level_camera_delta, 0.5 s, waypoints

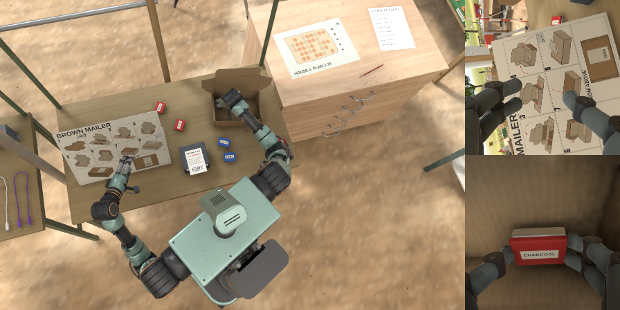R 68 1567 800, -3 93 37, -100 0 -8, 52, tips 0 -38 145, 12 31 147, -12 31 147. L -330 1350 410, 16 49 85, -15 87 -47, 44, tips 0 31 145, 12 -30 147, -12 -30 146. Base. Camera 1601, 6 95 32, 100 -6 0

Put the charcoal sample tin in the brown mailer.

R500510500500500500486t500501500i500499500m500499500 L500500500500500500500t500500500i500500500m500500500 B500500500
